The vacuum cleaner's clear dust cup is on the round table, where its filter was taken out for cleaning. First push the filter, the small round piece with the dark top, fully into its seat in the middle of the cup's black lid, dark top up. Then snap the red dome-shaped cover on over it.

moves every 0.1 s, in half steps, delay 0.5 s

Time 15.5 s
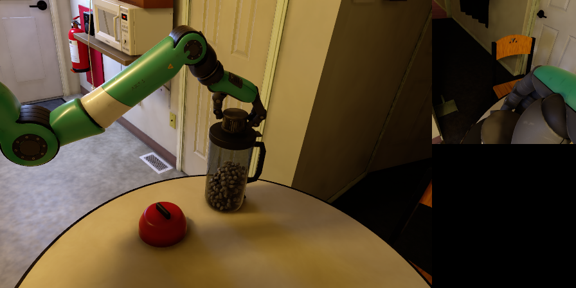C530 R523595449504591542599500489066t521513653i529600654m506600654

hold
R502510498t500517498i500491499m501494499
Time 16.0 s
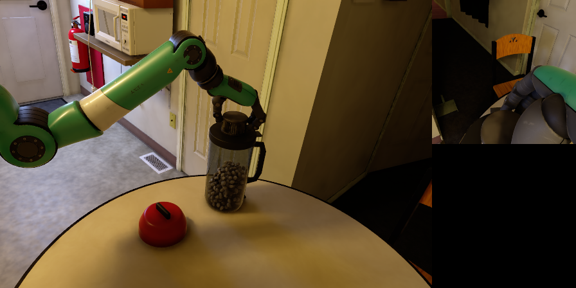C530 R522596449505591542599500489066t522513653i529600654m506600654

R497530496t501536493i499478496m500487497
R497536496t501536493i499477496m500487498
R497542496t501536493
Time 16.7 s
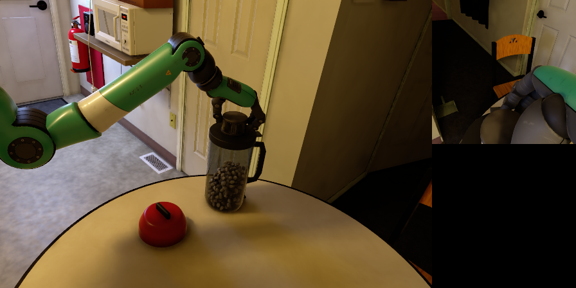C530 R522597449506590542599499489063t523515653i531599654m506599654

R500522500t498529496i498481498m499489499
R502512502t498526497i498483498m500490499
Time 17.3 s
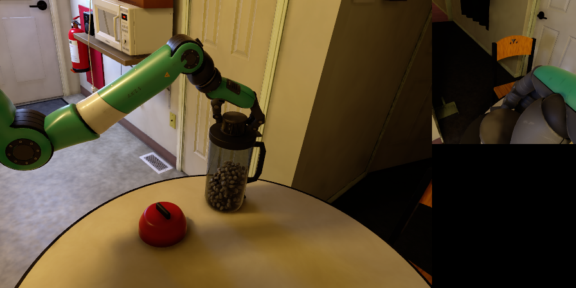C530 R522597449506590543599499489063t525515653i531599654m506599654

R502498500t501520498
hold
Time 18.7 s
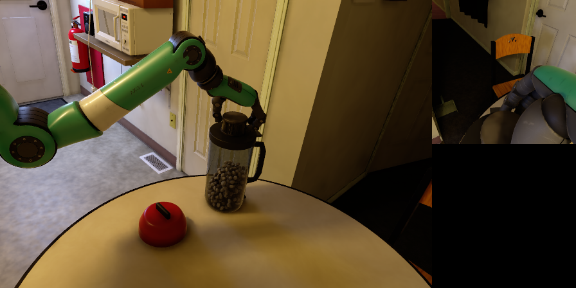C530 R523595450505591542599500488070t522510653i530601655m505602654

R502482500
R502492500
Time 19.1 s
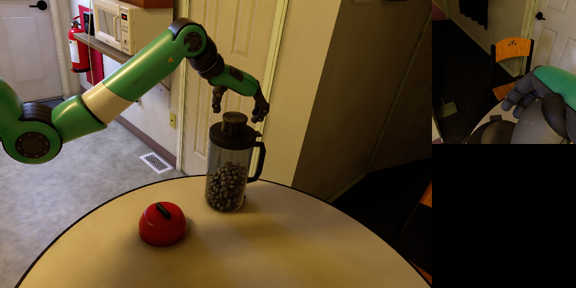C530 R523587449505591542599500488086t522504653i530611655m505610654

hold
R491502491t500505500i499495500m500494500
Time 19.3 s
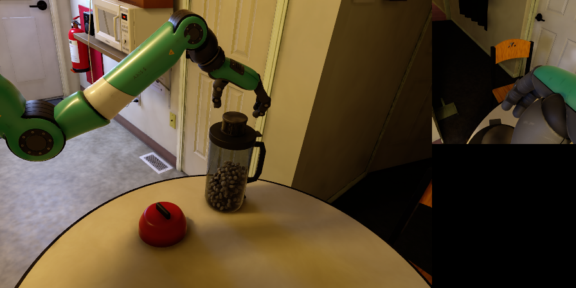C530 R523585449505591542599500488086t522504653i530611655m506611654

R479500481498498498500t500511500i499489500m500489500
R461498468493490495500t500511500i500489500m500488500
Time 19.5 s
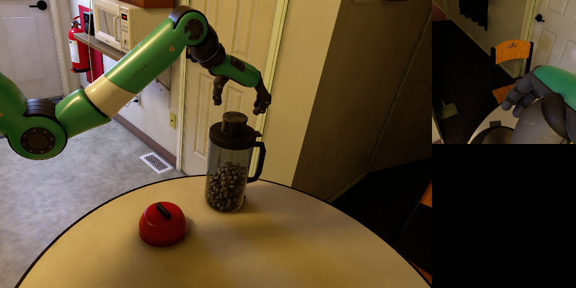C530 R523584450505591542599500488086t522504653i530611655m506611654

R444498456487482494500t500511500i500489500m500488500
R433504450483476493500t500510500i500489500m500490500
R429512448480472489500t500509500i500495500m500495500
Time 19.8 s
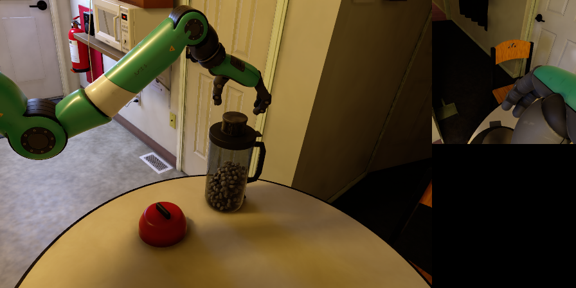C530 R523584450505591542599500488086t522504653i530611655m506611654

R431524448480470489500t500498500m500499500
R438534451480472489500t500506499i500493499m500496499
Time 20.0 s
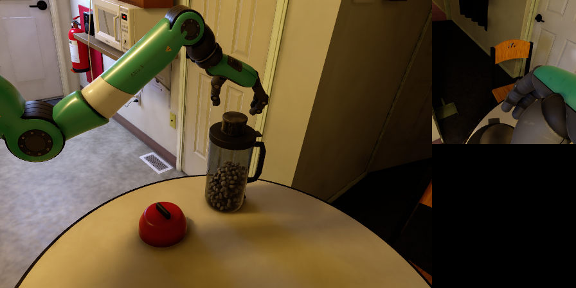C530 R519583447506591541599498490071t522512653i530603655m506603655

R443546458478472489500t500501500i500497500m500498500
R448554464478470489500t500504500i500497500
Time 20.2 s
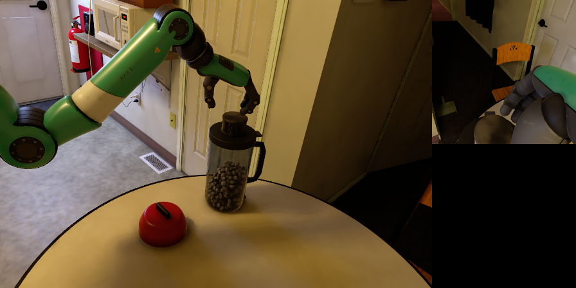C530 R512583442506593536600495498058t522518653i530597655m506595655

R457562468480472491500t500512498i500493499m500496499
R463570471480472491500t500501500i500501500m500501500
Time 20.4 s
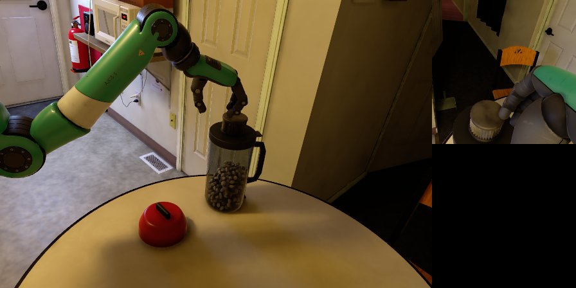C530 R506584437506595531599491506049t522522653i530593655m506592655

R466574475480472489500m500501500
R466578477480472489500
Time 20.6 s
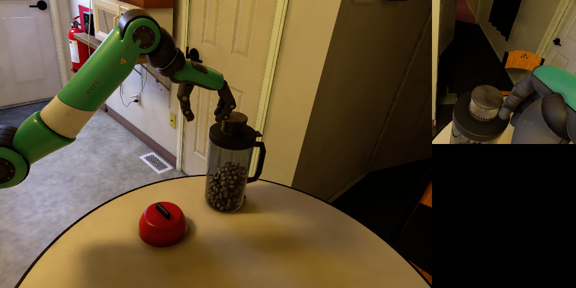C530 R497588430509597523597486520045t522524653i530589654m506590654

R466582477480472489500
R468584477480472489500
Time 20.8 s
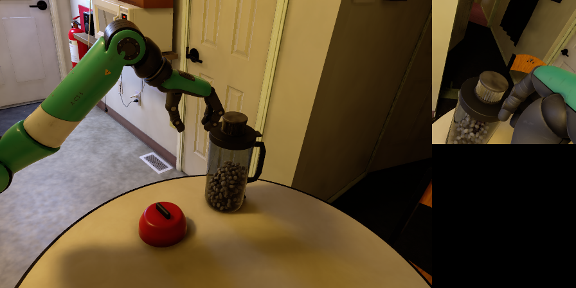C530 R492595426511598516593484532043t522525653i530589655m506590654

R468588477480474489500
R473590480482476491500
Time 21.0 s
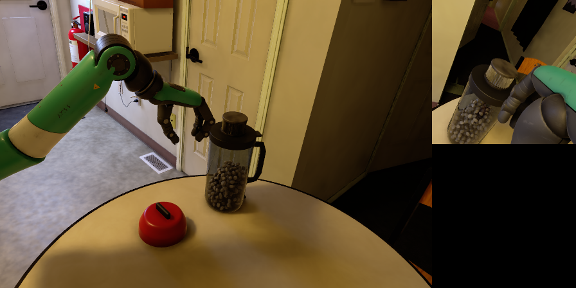C530 R489600424513598511590483540035t522531652i530585654m506588654

R481580485491484493500
R490566489
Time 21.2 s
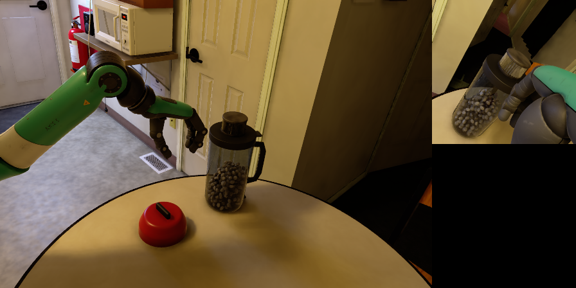C530 R485608421517598505584483551043t522526653i530590655m506590654

R495546495500500500500
R498530498
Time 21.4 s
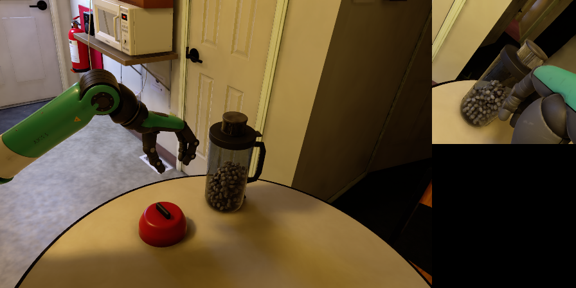C530 R481620418522598498576484563043t522526653i530590655m506590654

R500514498
hold
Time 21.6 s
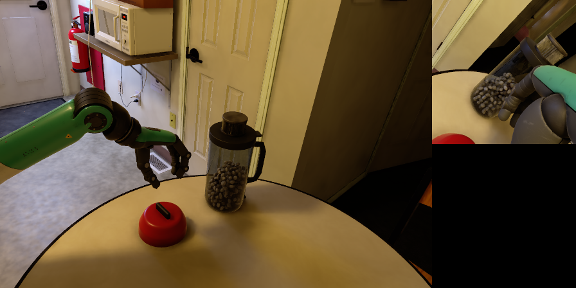C530 R478627416525597495571485569044t522526653i530590655m506590654

hold
R502510500t500506500i500495500m500496500
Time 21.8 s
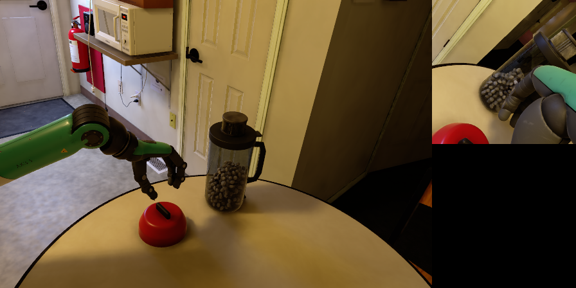C530 R477634415526596495569485571044t522526653i530590655m506590654

R502518500498498500500
R500530500i500495500m500496500
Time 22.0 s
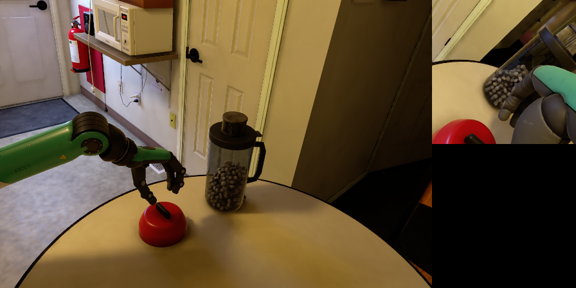C530 R477638415526596495569485571044t522526653i530590655m506590654

R500538500498496500500i500498500m499500500
R500538498t500509498i500494498m500498499
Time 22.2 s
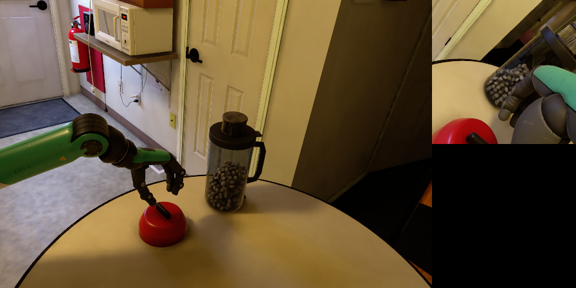C530 R477638415526596495569485571044t522526653i530590655m506590654

R502532498t500501500i500499500m500500501
R502522498t500506499i500496499m500498500
